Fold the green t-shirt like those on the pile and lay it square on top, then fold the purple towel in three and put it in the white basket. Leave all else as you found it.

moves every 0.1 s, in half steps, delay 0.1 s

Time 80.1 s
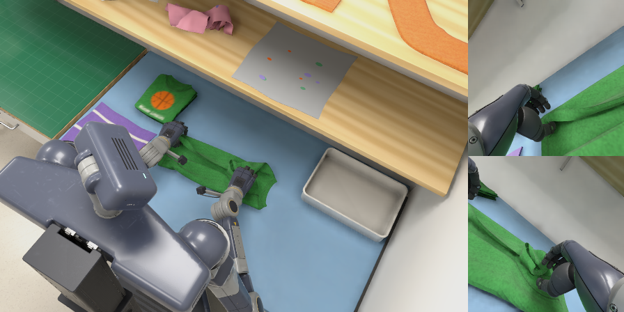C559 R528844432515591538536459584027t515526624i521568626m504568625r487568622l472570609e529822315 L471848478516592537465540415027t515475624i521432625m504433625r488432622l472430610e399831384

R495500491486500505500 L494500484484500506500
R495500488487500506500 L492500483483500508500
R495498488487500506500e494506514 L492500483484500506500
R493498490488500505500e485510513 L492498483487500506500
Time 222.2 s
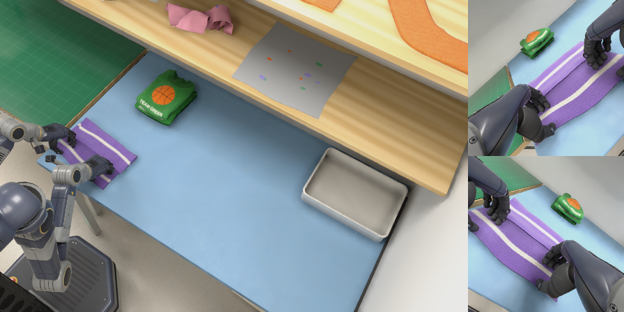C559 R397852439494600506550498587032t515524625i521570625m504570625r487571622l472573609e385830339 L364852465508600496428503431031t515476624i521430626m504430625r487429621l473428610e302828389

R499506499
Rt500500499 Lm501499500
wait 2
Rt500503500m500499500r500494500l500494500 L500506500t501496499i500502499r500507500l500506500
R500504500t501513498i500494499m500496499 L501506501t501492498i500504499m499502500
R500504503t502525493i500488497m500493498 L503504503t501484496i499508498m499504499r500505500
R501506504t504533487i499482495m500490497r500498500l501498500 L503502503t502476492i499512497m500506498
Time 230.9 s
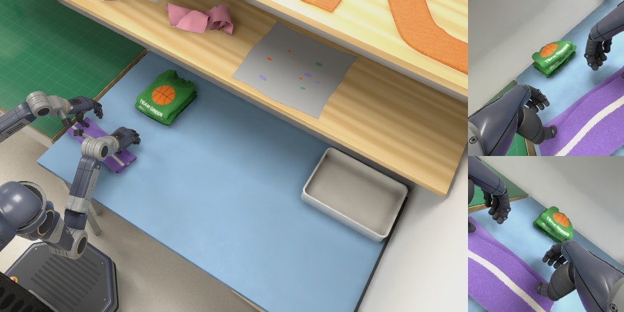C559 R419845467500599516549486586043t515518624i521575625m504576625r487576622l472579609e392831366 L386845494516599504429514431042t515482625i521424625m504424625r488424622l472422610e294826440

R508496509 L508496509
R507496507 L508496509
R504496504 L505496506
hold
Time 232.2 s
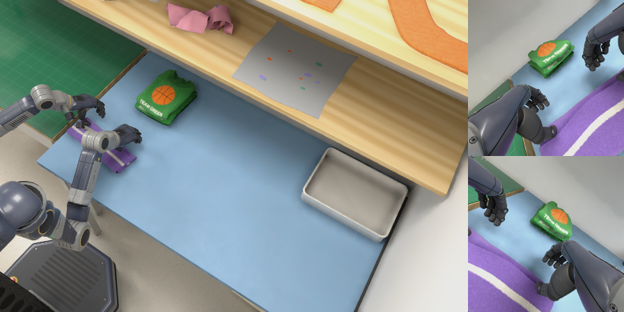C559 R420844468497600509557494582043t515518624i521575625m504576625r487576622l472579609e393829372 L387844494512599495427505432042t515482625i521424625m504424625r488424622l472422610e296823447

R492500491488510505500 L496500487487506506500e500486524
R492500491488510505500 L495500488487504506500
R493500493490508507500 L496502490488504505500
R495504494491504505500 L496502493491502505500
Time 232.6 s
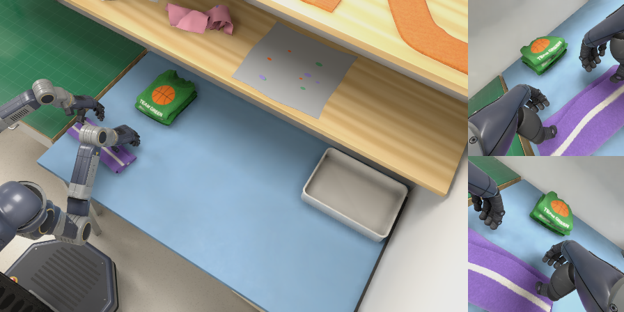C559 R418845466493600501564504577043t515518624i521575625m504576625r487576622l472579609e394828376 L386845491507598483424495435042t515482625i521424625m504424625r488424622l472422610e296820452

R495506494493500504500 L496504493493500504500
R496508493493500504500 L498506491496500504500
R497510494494500505500 L496510493497500503500
R499512496496500504500 L497514494497500503500
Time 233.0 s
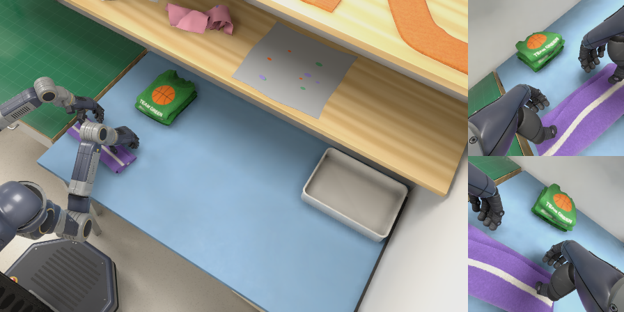C559 R417846465489599494565511575043t515518624i521575625m504576625r487576622l472579609e394828378 L385846490504597478424489436042t515482625i521424625m504424625r488424622l472422610e297819453

R499514496497500503500 L497514497497500503500
R499514496497500503500 L499514496498500504500
R499512496 L497512497
R500510497499500501500 L497510497
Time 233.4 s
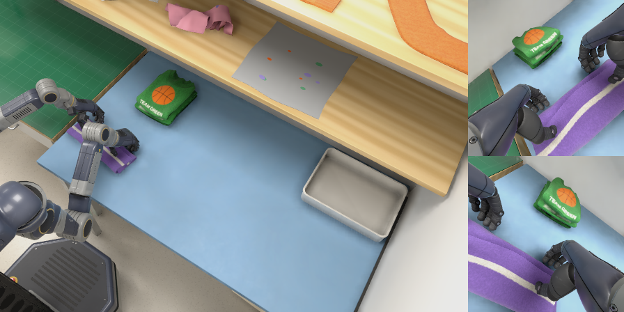C559 R416849464486599491564515575043t515518624i521575625m504576625r487576622l472579609e394828378 L385849489502597476424485437042t515482625i521424625m504424625r488424622l472422610e297820453

R499506499 L499506499
hold
hold
hold
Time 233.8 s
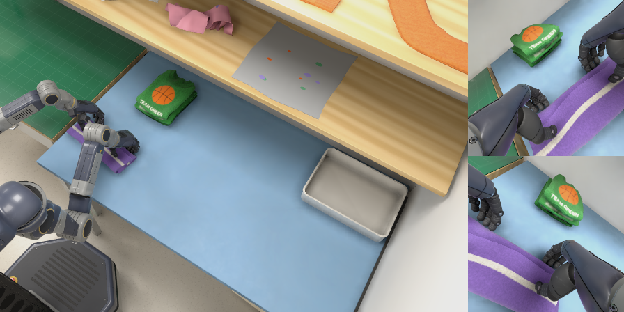C559 R416851464486599491564516575043t515518624i521575625m504576625r487576622l472579609e394828378 L385851489501597476424485437042t515482625i521424625m504424625r488424622l472422610e297820452

Lt500501500
R500500497 L500500497
R500502497 L500502497
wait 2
R499502499 L497502497
Rt501499501
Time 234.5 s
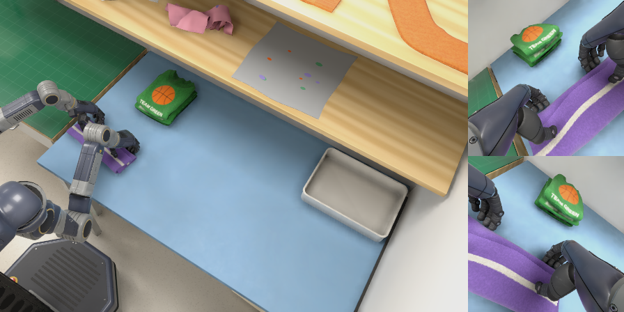C559 R416851464486599491564516575043t515518624i521575625m504576625r487576622l472579609e394828378 L385851489501597476424485437043t515482624i521424625m504424625r488424622l472422610e297820452

L500502497
Lt499500500
hold
Rm500500501
Lm500499501
hold
R497502497t500504499i500499500r500494500l500494500 L497502497499500501500t500496499i500502500m500501500r500506500l500506500
R496502496498500504500t500510498i500496499m500498499 L499504496498500504500t501487498i500506499m500503499
R497502494496500504500t501518496i499492499m500495499 L497504494497500506500t502476495i500512498m500506499
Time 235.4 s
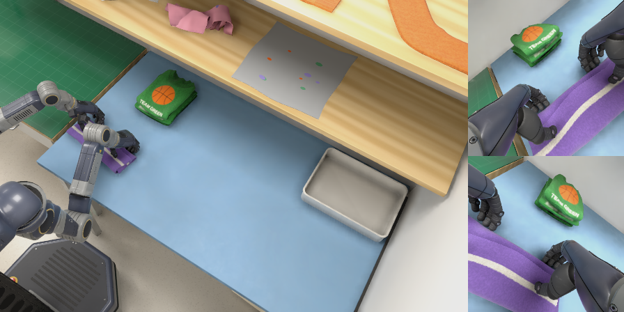C559 R416851464486599491564516575042t515518625i521575625m504576625r487575622l472577609e394828378 L385851489501597476424485437042t515482624i521425625m504425625r488425622l472423610e297820452

R499502496496500504500t502527492i499486497m500492498r500498500l501498500 L496502496494500505500t503467489i499518496m500509498r500502500l500502500
R497500497496500504500t503532488i499483496m500490498r500498500l501497500 L496500496494500505500t503471489i499517496m500510498r500504500l500504500
R499500496496500504500t502523491i500486496m500491498r500496500l500496500 L497502494497500506500t501484494i500512497m500508499r500505500l500506500
R499500496497500503500t502517493i500487497m500492499r500495500l500495500 L497502494497500506500t501488495m500507499r500506500l501506500
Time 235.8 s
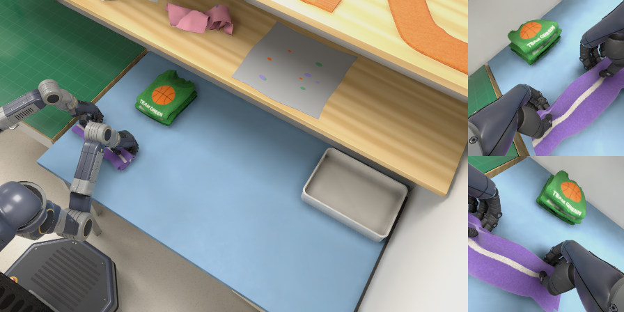C559 R415852463483598488563521574009t516541619i520564623m504568624r487570622l473572609e395827379 L384851488498596473425480437008t517458619i520436624m504433623r488431621l472429610e298819453

R497502494497500503500t502513495i500489498r500495500l500495500 L497502494496500504500t500491497i500510498r500505500l501506499
R497502494496500504500t502515494i499487497m501493499r500495500l500495500 L497500497496500504500t500491497m500505499r500504500
R497502494496500504500t502513495i499488497r500495500l500495500 L496502496497500506500t500492498r500503500l500503500
R497502494496500504500t502515494i499487496m500493498r500496500l500496500 L497502494497500506500t500486495i499512497m501506499r500503500l500502500
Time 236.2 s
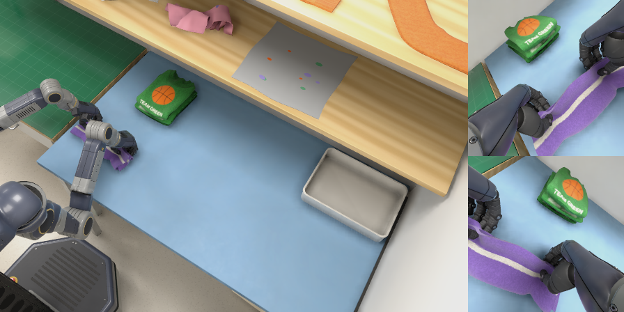C559 R415851463480597485563524574006t516542620i521562624m504565624r487564622l472565609e395827380 L384851487494595470426476438008t517459621i521437625m504436624r488438621l473437609e299818455

R497502494496500504500t502514494i500488496r500497500 L497502494496500504500l500502500
R497502494494500503500t503522489i500484494m500491497r500498500l500498500 L497504494494500505500t502477489i499517494m501509497r500502500l500502500
R497502494494500503500t503524488i500483494r500498500 L496504496495502507500t502475487i500519493m500510497r500502500l500502500
R497502494496500504500i499482494m501491497 L496502496497502506500t502474487r500502500
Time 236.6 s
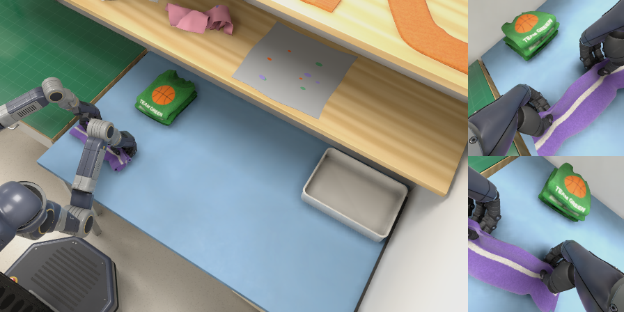C559 R414851462478596482562528573005t516542621i521562624m504562624r487560622l472561609e395826382 L383852487491594467427472438006t517459622i520438625m504438624r488441621l473439609e300817456

R499502493496500504500t503524487r500498500l500499500 L496502496497500506500t502474486i499519493m500510497r500502500l500502500
Rt503525487i499481493m500490496l500498500 L497502494t502473486i499520493r500502500
Rm500490496r500498500 L499504496499500501500i499520492m501510496r500502500l500502500
L497504497499500501500t502472485i499521492m501510496r500502500
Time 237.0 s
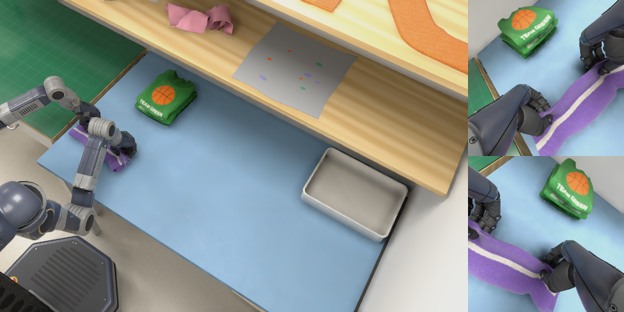C559 R414851461475595480562532572004t516543621i521561625m504562625r487558622l472560609e396826383 L383851486488593466427468439005t517459622i521438625m504439625r488442622l472441609e301816457

Rt503526486i498480492m500489496r500498500l500499500 Lt502471485m500511496r500502500l500502500
Lr500502500
hold
Rt504527486 Li499522491r500502500l500501500
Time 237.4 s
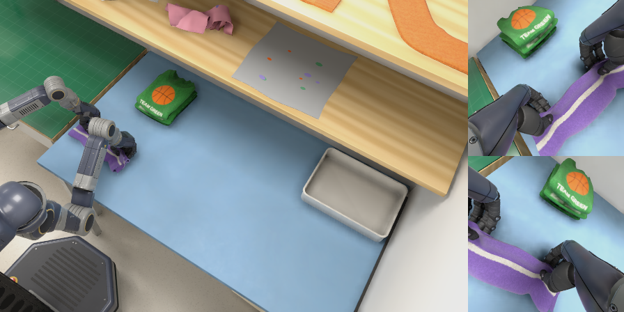C559 R414851461475595480561532572003t515543621i520561625m504561625r487557622l472558609e396826383 L383852486488593465427468440004t517459622i520439625m503440625r488445622l472444609e301816457

Rr500499499l500499500
Lt503471484
Rm501489496r500499500
Ri500479492
R499500496 L496502498
R499498496r500498499 L496498498
R499496496t504528485m501489495l501499500 L496494496t503470484
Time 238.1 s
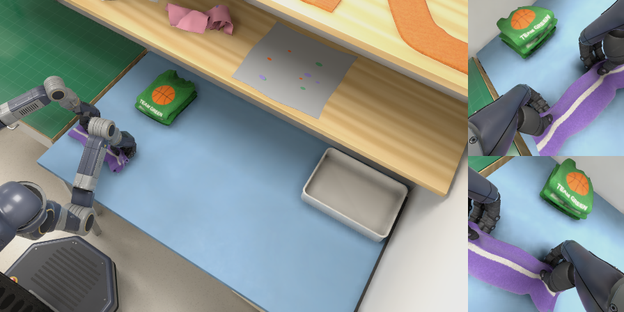C559 R414851461475595479561532572003t516542622i520561625m504561625r487556622l472557609e396826383 L383851486488593465427468440004t516459622i518439625m503441625r488445622l472444609e301816457

R499492496 L496490496
R499488496 L497488497m502511495
R499484496i500479491m500488495 L497484497i502523491
R502484496 L499482496r500502499
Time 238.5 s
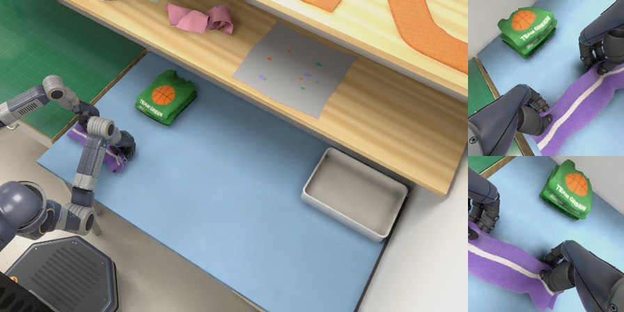C559 R413849461475595479562532572003t516543622i521561625m504561625r487555621l473556609e396826383 L382849485487593465427467440004t516458622i518438625m504440625r488445622l472444609e301816458

R502482496500498500500 L499482496501498499500t502473486i500521492m500511496l500501500
R500482497t502529484r500499500 L500482494t500480491i498517494m500509497
R501480499 L499480496t499487496i499513496m500506498
R501478499500498500500 L500478497501498499500
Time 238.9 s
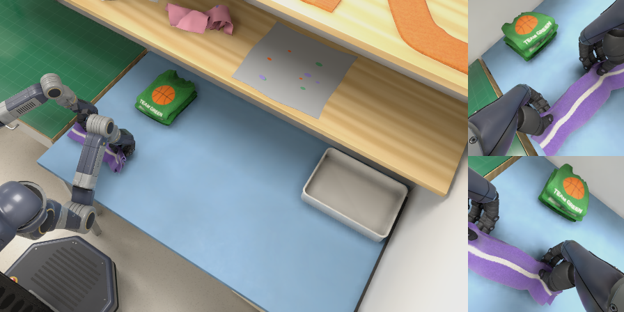C559 R414845460476595479561532573002t518542622i525560625m504560625r487554621l473556609e396825384 L382846484488593465428468439005t517460623i520439626m504441626r488447622l472445609e301816458

R503478497l500499500 L503476497m500507497r500501500l500501500
R506474497501498499500 L507474496501498499500m500507497
R511470498503496497500 L510470493503498497500
R517470495503496497500 L513468494503498497500r500501500
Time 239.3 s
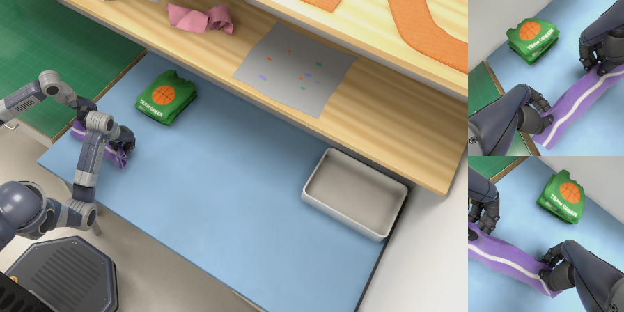C559 R415840460477595480560531574002t518542622i525560625m504560625r487554621l473555609e397824386 L383840484490594466428470437005t518460624i521439626m504440626r487447622l472446609e302815459

R523470495503496497500 L517468492503496497500
R527468497504496496500 L523468493504496496500
R530468497504496496500 L523470493504496496500
R531472496503496497500 L524472491503494497500
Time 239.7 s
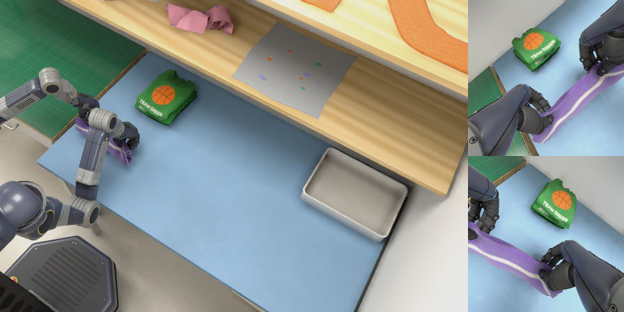C559 R420834460480596482558527577002t519543622i525560625m503560625r487554621l473555609e399823388 L388834483493595469429473435005t518460624i521439626m504440626r487447622l472446609e305813462

R533476494503494497500 L527476491503494497500
R534480496503494497500 L530480492503496497500
R537480496503496500500 L532480490503496497500
R538482495503496500500 L534482490503494497500e525482512
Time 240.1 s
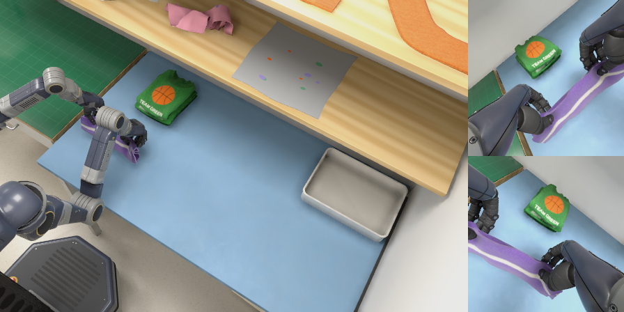C559 R428829460482597483556524579002t519543622i525560625m503560625r487554621l473555609e402821391 L394829482496595470431476431005t517460624i521439626m504440626r487447622l472446609e309810464

R541486495501494499500r500499500 L536486489501494499500
R543486496501494499500 L539486489501494499500
R544488495503496497500 L539488489501494499500
R543490496503496497500 L539488489501496499500
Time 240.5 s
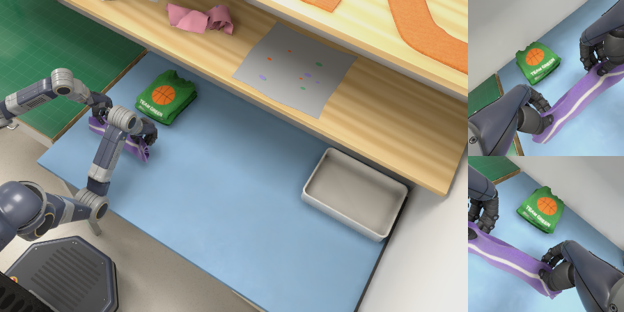C559 R438825459483597484553523582002t519543622i525560625m503560625r487553622l473555609e406819393 L403826480498596471434477428005t517460624i521439626m504440626r487447622l472446609e316806466

R540490496501494499500 L537490490501496499500
R537490496 L533492492501496499500
R534494496500496500500 L530494492501496499500
R523496495 L523494493
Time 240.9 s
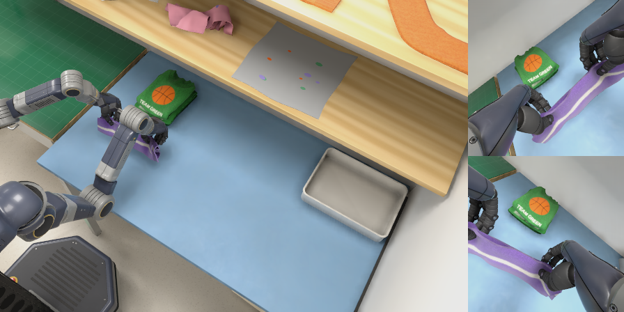C559 R447824459485597484550522584002t519543622i525560625m503559625r487553622l473555609e410817394 L411824478500596472436478426005t517460624i521439626m504440626r487447622l472446609e323803466

R510496496 L509498495501498499500
R501498499501500499500 L499498499
R497498500
hold
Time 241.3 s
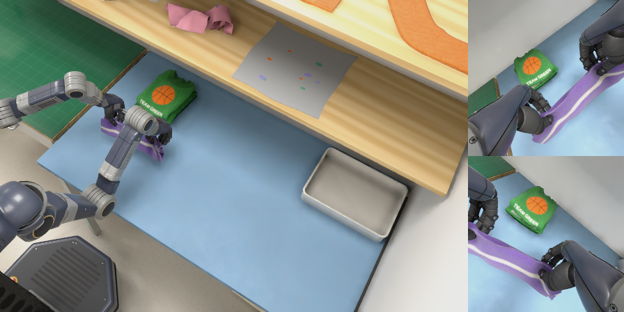C559 R449824458485598484549521584002t519543622i525560625m503559625r487553622l473555609e412816394 L414824477501596472437479425005t517460624i521439626m504440626r487447622l472446609e325802466

hold
hold
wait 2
B501496500
B503490500
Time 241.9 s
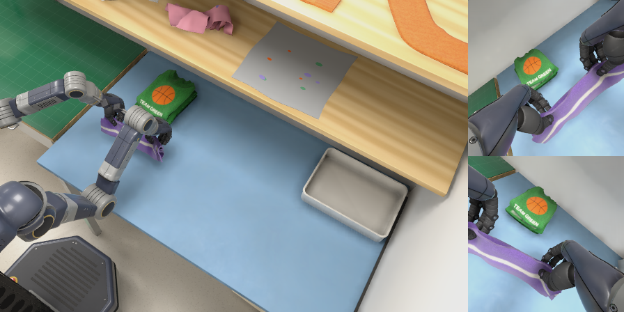C559 R449823458485598484550521584002t519543622i525560625m503559625r487553622l473555609e412816394 L414824477501596472437479425005t517460624i521439626m504440626r487447622l472446609e325802466

B504484500
B505478499
B507471498
B509466498
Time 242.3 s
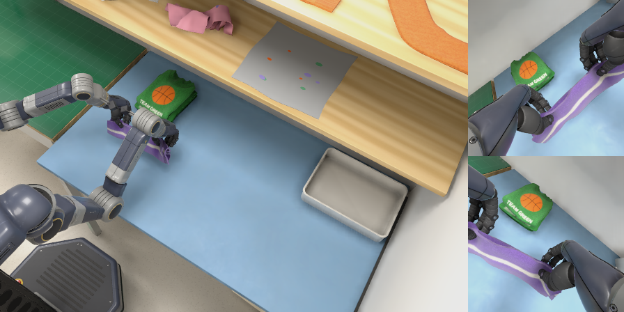C559 R457823456485598484550521584002t519543622i525560625m503559625r487553622l473555609e418816392 L421824475501596472437479425005t517460624i521439626m504440626r487447622l472446609e331802464

B510461499
B511456499
B512451498
B513447498
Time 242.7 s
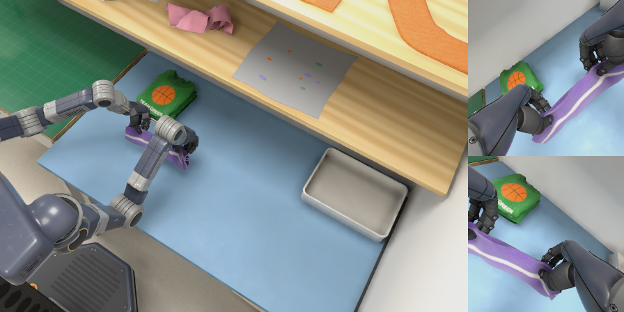C559 R475823449485598484550521584002t519543622i525560625m503559625r487553622l473555609e435816386 L440824468501596472437479426005t517460624i521439626m504440626r487447622l472446609e349802458

B514443498
B515440498
B516437497
B517435497
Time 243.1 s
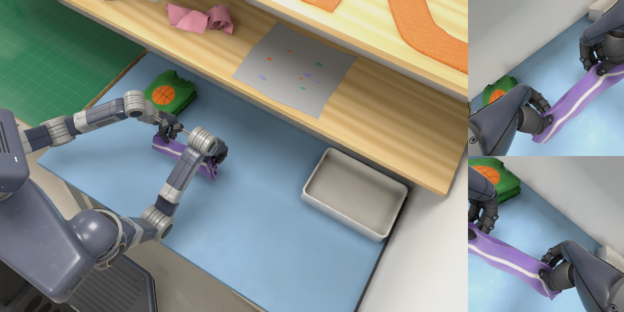C559 R501823440485598484551521584002t519543622i525560625m503559625r487553622l473555609e460816377 L466824459500596472436479426005t517460624i521439626m504440626r487447622l472446609e374802450

B517433498
B517431498
B517430497
B517430497
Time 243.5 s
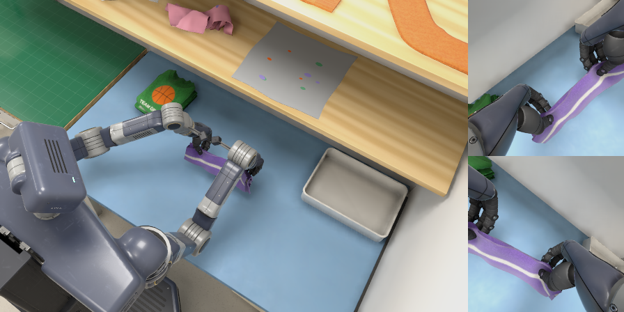C559 R531824429485598484551521583002t519543622i525560625m503559625r487553622l473555609e489816367 L496824448500596472435479427005t517460624i521439626m504440626r487447622l472446609e403802440

B517431497
B518431498
B517433498
B516435498
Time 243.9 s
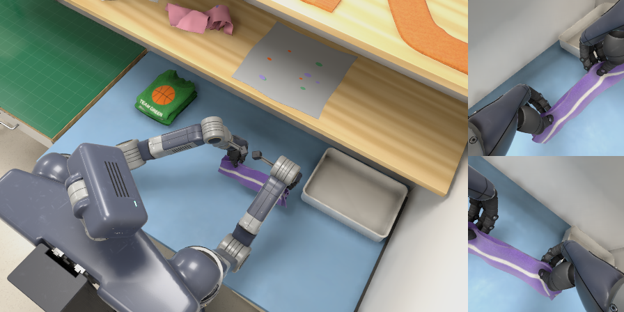C559 R562823417484598485552521583002t519543622i525560625m503559625r487553622l473555609e519816355 L527824437500596472435479427005t517460624i521439626m504440626r487447622l472446609e434802429

B516437497
B515440497
B514443498
B513447498
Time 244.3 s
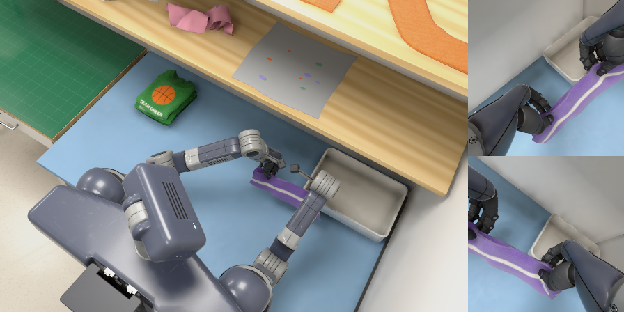C559 R589824406484598485553521582002t519543622i525560625m503559625r487553622l473555609e546816345 L554824426499596473434479428005t517460624i521439626m504440626r487447622l472446609e462802419

B512452498
B511457498
B510461499
B509466499
